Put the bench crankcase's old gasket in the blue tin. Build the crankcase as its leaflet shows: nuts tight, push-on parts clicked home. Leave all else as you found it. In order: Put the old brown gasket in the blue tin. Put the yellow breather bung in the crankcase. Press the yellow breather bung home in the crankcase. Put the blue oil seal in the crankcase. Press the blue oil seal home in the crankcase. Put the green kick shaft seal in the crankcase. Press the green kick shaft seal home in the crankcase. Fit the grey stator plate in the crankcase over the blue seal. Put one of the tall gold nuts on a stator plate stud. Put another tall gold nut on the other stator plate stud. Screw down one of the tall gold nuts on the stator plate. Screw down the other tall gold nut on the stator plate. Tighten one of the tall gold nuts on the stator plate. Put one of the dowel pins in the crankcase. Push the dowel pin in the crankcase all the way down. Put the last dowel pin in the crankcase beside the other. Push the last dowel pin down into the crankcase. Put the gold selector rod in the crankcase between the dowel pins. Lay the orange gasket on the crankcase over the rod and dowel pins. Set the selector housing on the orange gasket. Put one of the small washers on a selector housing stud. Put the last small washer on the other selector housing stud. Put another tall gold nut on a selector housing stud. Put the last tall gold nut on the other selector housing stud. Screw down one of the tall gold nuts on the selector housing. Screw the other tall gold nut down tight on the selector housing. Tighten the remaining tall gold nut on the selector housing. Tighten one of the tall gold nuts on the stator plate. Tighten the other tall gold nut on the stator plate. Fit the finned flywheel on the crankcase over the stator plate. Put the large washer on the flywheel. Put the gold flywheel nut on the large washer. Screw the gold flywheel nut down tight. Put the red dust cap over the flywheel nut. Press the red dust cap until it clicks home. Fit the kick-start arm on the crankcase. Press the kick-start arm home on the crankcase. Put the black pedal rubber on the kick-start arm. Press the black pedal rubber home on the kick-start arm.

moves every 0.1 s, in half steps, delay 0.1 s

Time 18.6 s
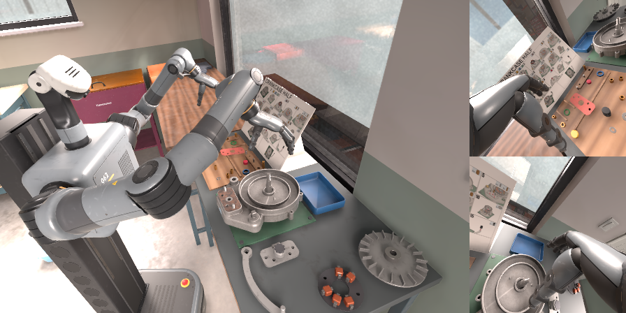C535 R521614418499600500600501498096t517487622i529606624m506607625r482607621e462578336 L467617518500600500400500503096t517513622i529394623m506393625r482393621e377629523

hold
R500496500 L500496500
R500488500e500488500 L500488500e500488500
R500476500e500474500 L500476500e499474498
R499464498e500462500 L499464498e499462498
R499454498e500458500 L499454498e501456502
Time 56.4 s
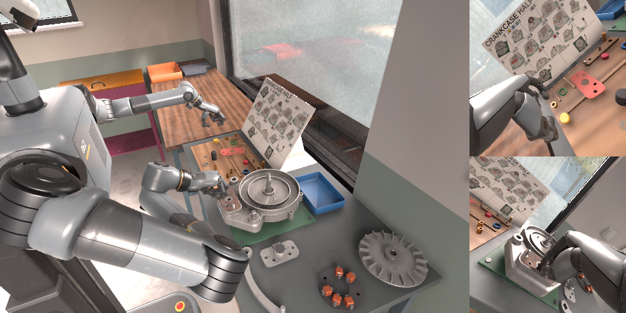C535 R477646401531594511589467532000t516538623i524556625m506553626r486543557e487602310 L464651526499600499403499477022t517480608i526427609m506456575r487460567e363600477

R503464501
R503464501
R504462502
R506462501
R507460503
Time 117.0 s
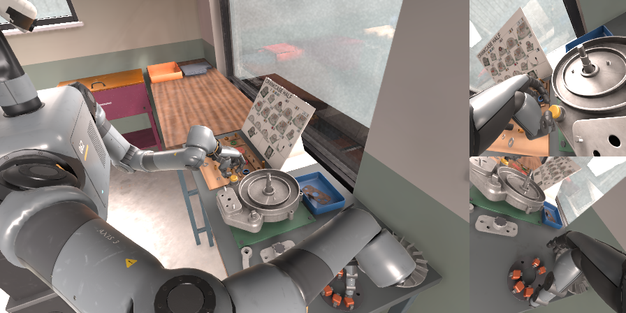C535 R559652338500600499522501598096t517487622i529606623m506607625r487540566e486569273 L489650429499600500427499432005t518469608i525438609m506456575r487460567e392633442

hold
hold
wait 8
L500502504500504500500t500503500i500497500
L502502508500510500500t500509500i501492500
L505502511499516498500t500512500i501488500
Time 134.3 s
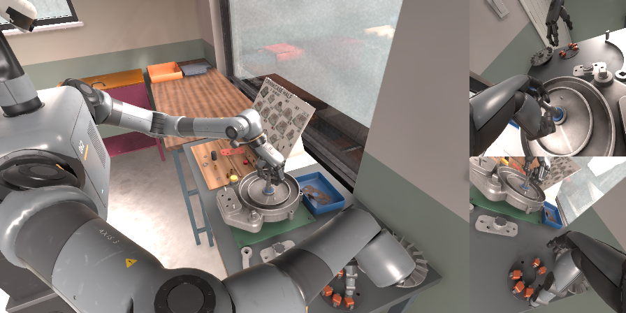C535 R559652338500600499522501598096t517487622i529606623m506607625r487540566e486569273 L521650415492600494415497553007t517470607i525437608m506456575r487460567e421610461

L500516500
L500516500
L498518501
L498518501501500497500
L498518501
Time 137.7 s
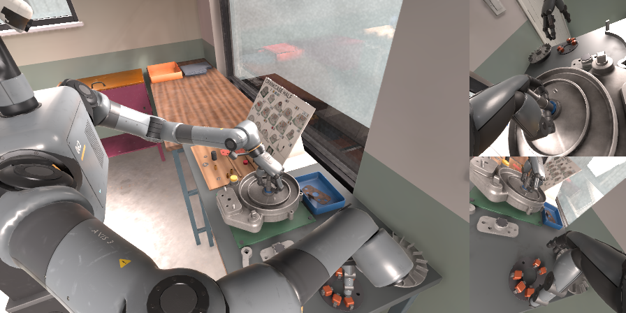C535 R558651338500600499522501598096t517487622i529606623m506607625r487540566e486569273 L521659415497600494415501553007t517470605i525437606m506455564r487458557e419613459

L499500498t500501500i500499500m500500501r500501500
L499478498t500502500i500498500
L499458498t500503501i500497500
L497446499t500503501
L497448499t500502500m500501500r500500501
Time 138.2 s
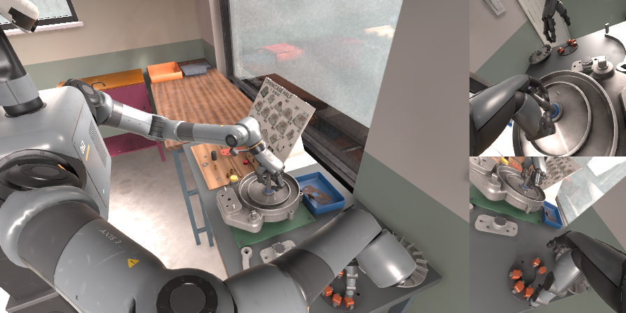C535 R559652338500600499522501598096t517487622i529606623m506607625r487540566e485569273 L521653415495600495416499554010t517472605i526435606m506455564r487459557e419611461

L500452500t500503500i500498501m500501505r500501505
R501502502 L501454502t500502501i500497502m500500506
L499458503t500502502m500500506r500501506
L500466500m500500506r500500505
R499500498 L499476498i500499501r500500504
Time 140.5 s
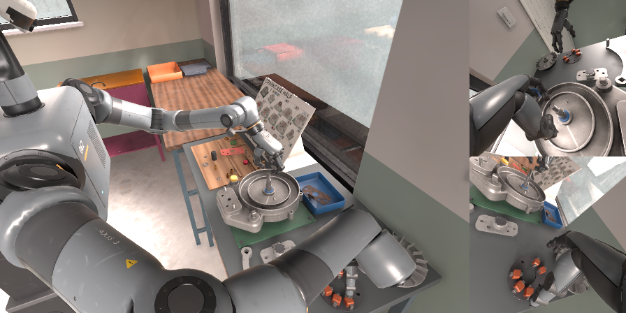C535 R559652338500600499522501598096t517487622i529606623m506607625r487540566e486569273 L520639419496600495414499551019t517479607i526429609m506456575r487460567e418608465

L478518572500486500500
L474524584501484502500
L471526591503480501500
L470526593502480499500
L470526593502480499500
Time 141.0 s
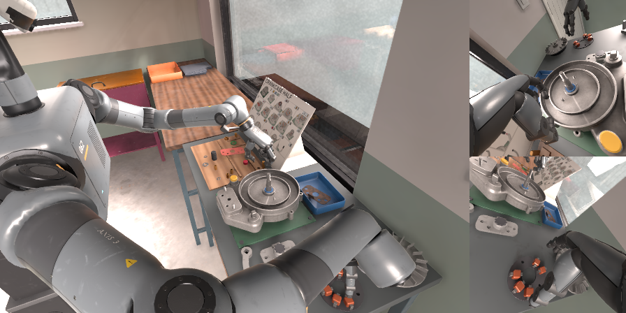C535 R559652338500600499522501598096t517487622i529606623m506607625r487540566e486569273 L513645441497600495407499537024t517482607i526426609m506456575r487460567e404609471

L471526595503480501500
L470526593503480501500
L470526593502480499500
L470528593503480501500
L470526593503480501500
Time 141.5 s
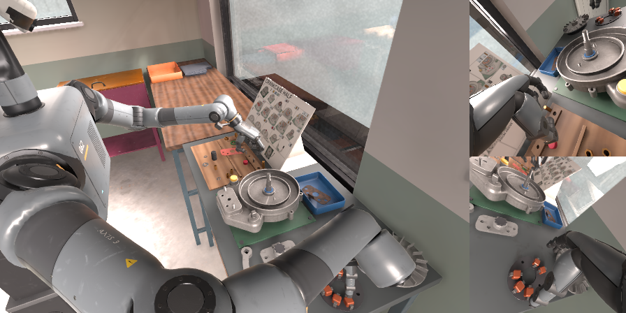C535 R559652338500600499522501598096t517487622i529606623m506607625r487540566e486569273 L505652467498600496402499518024t517482607i526426609m506456575r487460567e392608475

L471526595502480499500
L470526593502480499500
L470526593504480500500
L471526595504480500500
L472526592503480501500
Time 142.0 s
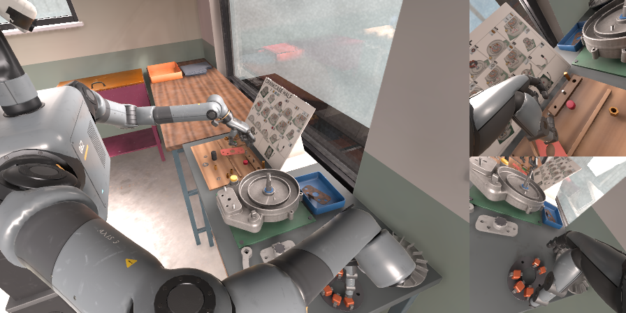C535 R559652338500600499522501598096t517487622i529606623m506607625r487540566e486569273 L496659493498600498400498499024t517482607i526426609m506456575r487460567e385606476

L472526592502480499500
L473526589502482499500
L474524580503484501500
L480520566503486501500
L485518552502488499500
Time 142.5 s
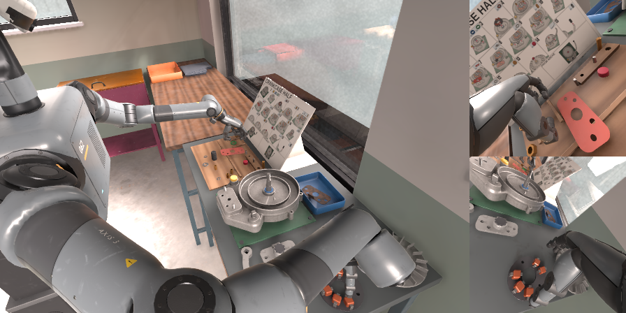C535 R559652338500600499522501598096t517487622i529606623m506607625r487540566e486569273 L489667517499600499402498482024t517482607i526426609m506456575r487460567e386605477

L490520530
L495520515500498500500
L499516506501498502500
L499510503
L500506500
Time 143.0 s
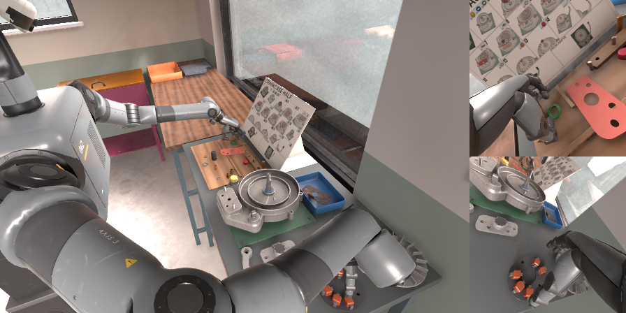C535 R559652338500600499522501598096t517487622i529606623m506607625r487540566e486569273 L487671523498600500403498477024t517482607i526426609m506456575r487460567e388606476

hold
hold
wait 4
L497508499
L496516498
L496518498
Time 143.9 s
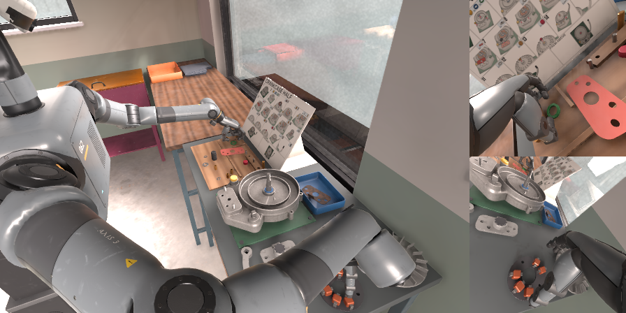C535 R559652338500600499522501598096t517487622i529606623m506607625r487540566e486569273 L487673523498600500403498477024t517482607i526426609m506456575r487460567e388607476

L500512500
hold
L500500500
hold
hold
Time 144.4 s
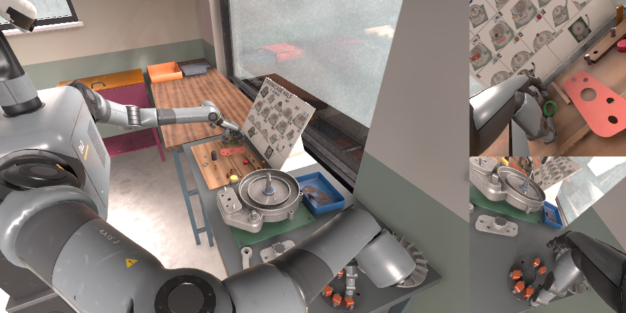C535 R559652338500600499522501598096t517487622i529606623m506607625r487540566e486569273 L486675523498600500403498477024t517482607i526426609m506456575r487460567e388608475

hold
Li500501500
Lt501495500i500505500
hold
Li499505500
hold
Lt500498500
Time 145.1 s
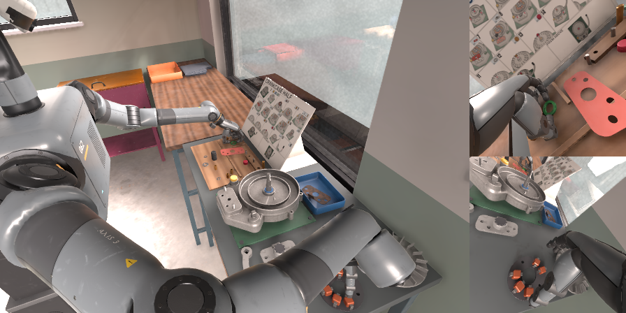C535 R559652338500600499522501598096t517487622i529606623m506607625r487540566e486569273 L486675523498600500403498477016t518477607i526432609m506456575r487460567e388608475

hold
hold
Lt500501500i500502499m500500499r500500499
Lm500500497r500500497
hold
Li500503500m500500497r500500497
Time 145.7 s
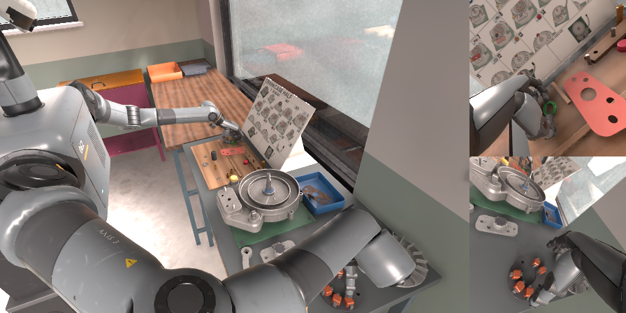C535 R559652338500600499522501598096t517487622i529606623m506607625r487540566e486569273 L487675523498600500403499477015t517476607i526434608m506456573r487460565e388608475

Lt500499500m500500498r500499498
Lm500500498
hold
hold
Lm500500501
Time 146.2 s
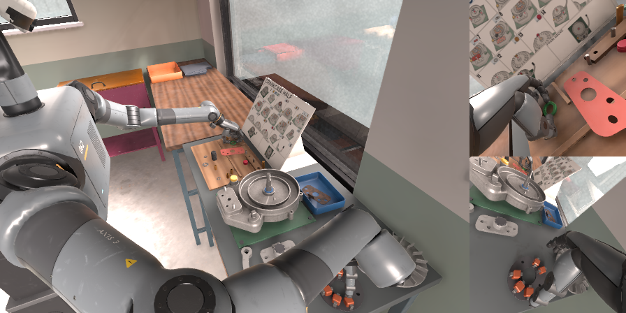C535 R559652338500600499522501598096t517487622i529606623m506607625r487540566e486569273 L487675523498600500403498477014t517476608i526435609m506456570r487459563e388608475

Lr500500501
hold
L500498500m500500501r500500502
L500492500m500500501
L500486500m500500502
L500482500
L499480498
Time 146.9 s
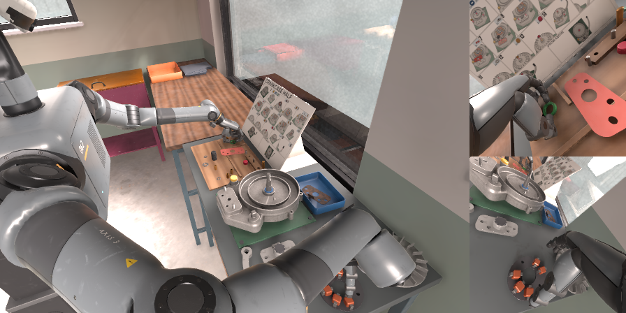C535 R559652338500600499522501598096t517487622i529606623m506607625r487540566e486569273 L487673523499600500403499477013t517476608i526436609m506456572r487459564e387607476

L501478494r500501501
L503476486
L503480467500498500500
L506484445e476502499
L510482424
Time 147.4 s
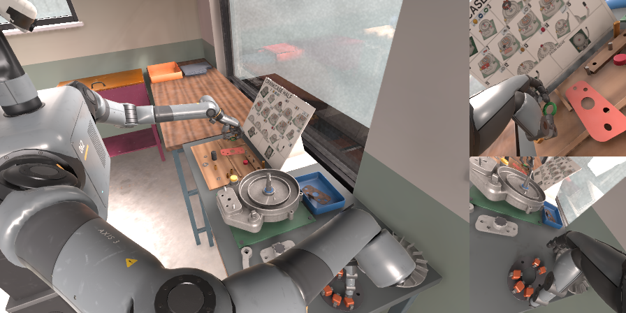C535 R559652338500600499522501598096t517487622i529606623m506607625r487540566e486569273 L487668518499600500403499476013t517476608i526436609m506456573r487460565e383606476

L510480409500498500500
L512480401
L513480398498498501500
L514480400498496501500
L514480397
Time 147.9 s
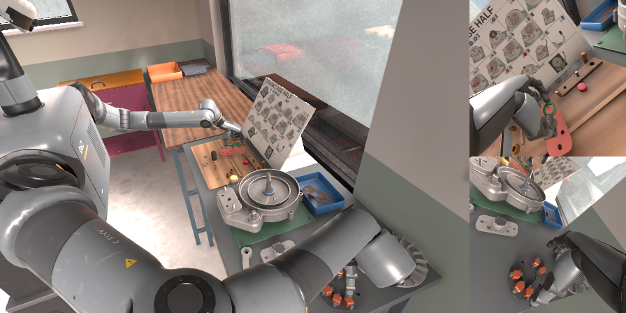C535 R559652338500600499522501598096t517487622i529606623m506607625r487540566e486569273 L491662492499600500403499474013t517476608i526436609m506456573r487460565e379611473

L513478398500498500500
L514478397
L514478397498498501500
L513478398498498501500
L513480398500498500500
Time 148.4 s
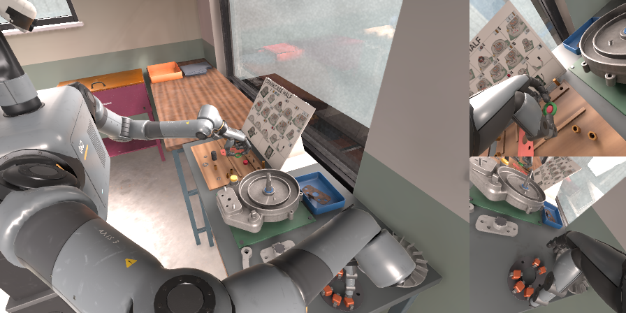C535 R559652338500600499522501598096t517487622i529606623m506607625r487540566e486569273 L495656463498600499404498472013t517476608i526436609m506456573r487460565e383618467

L514480397500498500500
L514478397498498501500
L514478397498498501500
L514480400500498500500
L513480398500498500500
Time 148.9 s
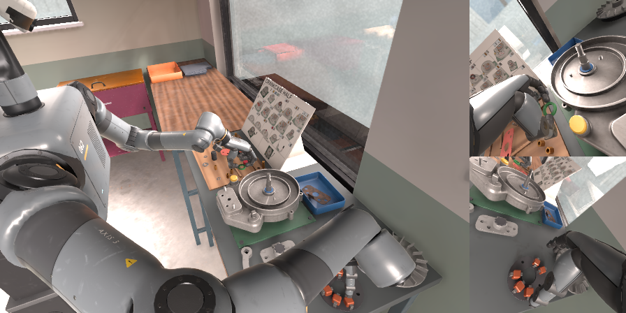C535 R559652338500600499522501598096t517487622i529606623m506607625r487540566e486569273 L499650435499600499405498470013t517476608i526436609m506456573r487460565e394624458

L513480398498498501500e556510461
L513482398498498501500e558508460
L514488397500498500500e557508451
L513492396500498500500e555506445
L514496400498498501500
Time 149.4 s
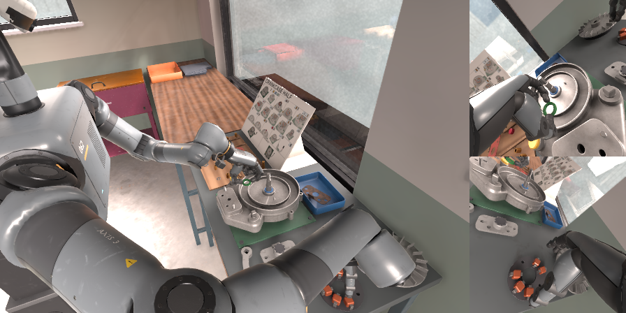C535 R559652338500600499522501598096t517487622i529606623m506607625r487540566e486569273 L502645406498600499405498468013t517476608i526436609m506456573r487460565e410627445

L512498408498498501500
L510500424500498500500
L507502442e533490477
L505510462e525486499
L503516482e513492506
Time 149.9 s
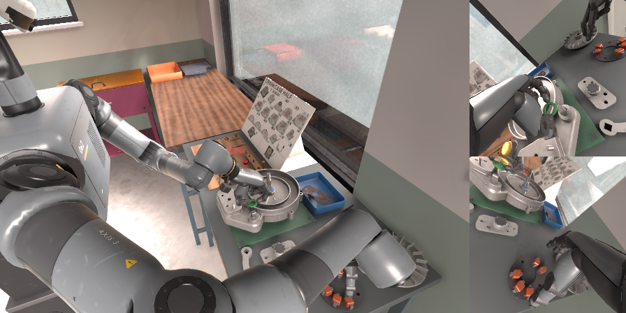C535 R559652337500600499522501598096t517487622i529606623m506607625r487540566e486569273 L505645385498600499406498466013t517476608i526436609m506456573r487460565e420625436

L501516494e502498503
L499510498e498500501
hold
L498502501500498500500
hold
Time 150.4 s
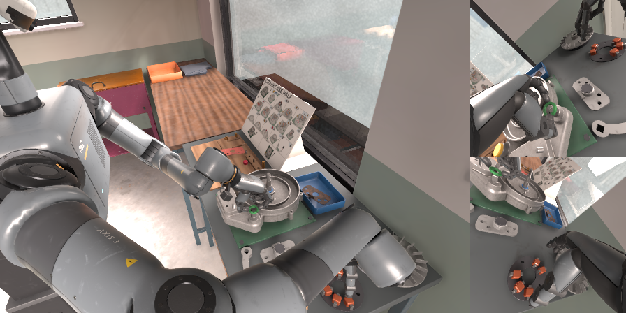C535 R559652338500600499522501598096t517487622i529606623m506607625r487540566e486569273 L505648384498600499406498466013t517476608i526436609m506456573r487460565e420625436

hold
L500500500
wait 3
L500502500
L500506500501502497500
L500510500
L501508502
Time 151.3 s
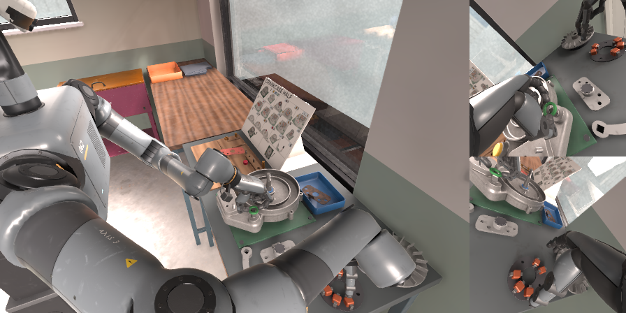C535 R559652338500600499522501598096t517487622i529606623m506607625r487540566e486569273 L505649384499600500406499466013t517476608i526436609m506456573r487460565e419626437

L501506502
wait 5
Li500501500
Lt500501500i500499500
Lt500502500
Lt500503500i500497500
Lt500503500i500497500
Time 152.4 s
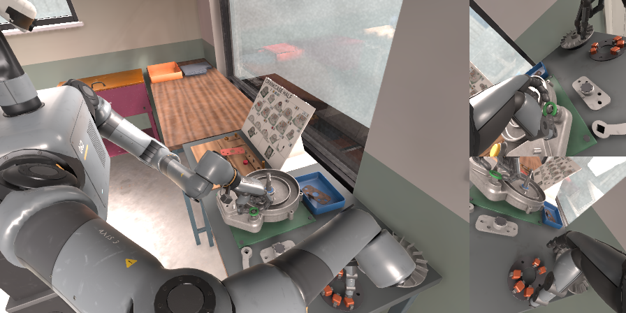C535 R559652338500600499522501598096t517487622i529606623m506607625r487540566e486569273 L506650384499600499406499466016t517478608i526434609m506456573r487460565e419626437

Li500497500
Lt500499500i500496500m500500501r500500501
Lt500499500
Lm500500501
Lm500500501
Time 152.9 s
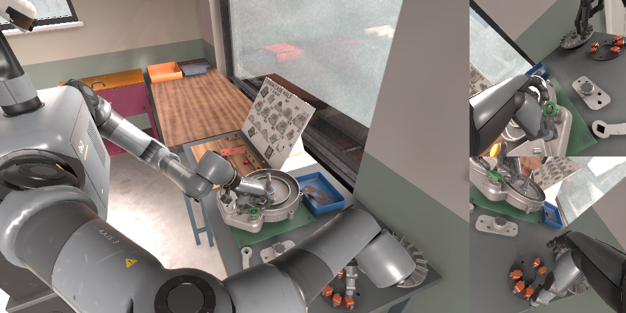C535 R559652338500600499522501598096t517487622i529606623m506607625r487540566e486569273 L506650384499600499406499466019t517478608i526429609m506456574r487460566e419626437

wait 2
L500494500
L500490500
L499488498
L499490498
L500494500
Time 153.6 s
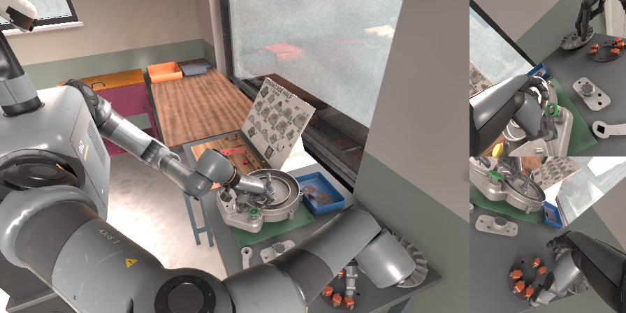C535 R559652338500600499522501598096t517487622i529606623m506607625r487540566e486569273 L506648384499600499406499466019t517478608i526429609m506456575r487460566e420625436

hold
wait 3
Lt500495500i500504500
Li500505500
hold
Li500505500
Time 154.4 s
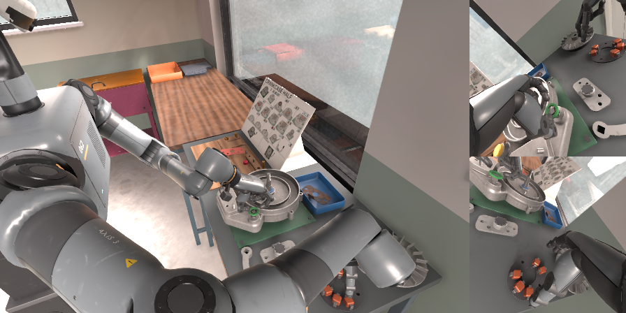C535 R559652338500600499522501598096t517487622i529606623m506607625r487540566e486569273 L506648384499600499406499466013t517474608i526433609m506456575r487460566e420625436

Lt500499500i500504500
Lt500498500
Lt500497500i500502500
Lt500498500i500501500
L500502500t500499499i500503499m500500499
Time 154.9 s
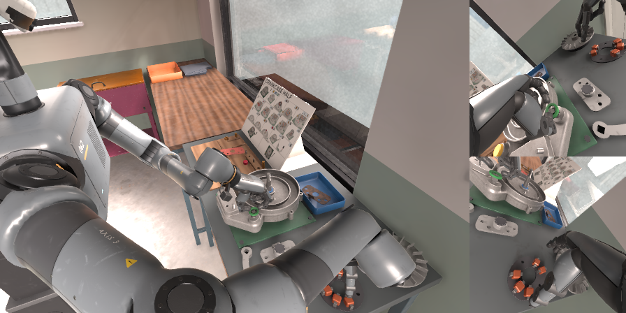C535 R559652338500600499522501598096t517487622i529606623m506607625r487540566e486569273 L506648384499600499406499466008t517471608i525438609m506456575r487460566e420625436

L500508500t500501500i500501500m500500501
L498512501t500500499m500500501
L498512501t500499500i500499500m500500501
L500512500t500498500
L500514500i500498501
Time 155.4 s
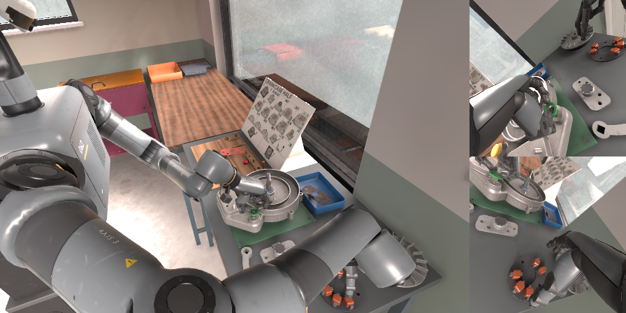C535 R558652338500600499522501598096t517487622i529606623m506607625r487540566e486569273 L506650384500600499406500466006t518471607i525439607m506456575r487460566e419626437

L497514499t500500501
L496516500t500498500i500501501m500500499
L497518502501500502500t500496499i500503500m500500497r500500497
L497520502
Lm500500497r500500497
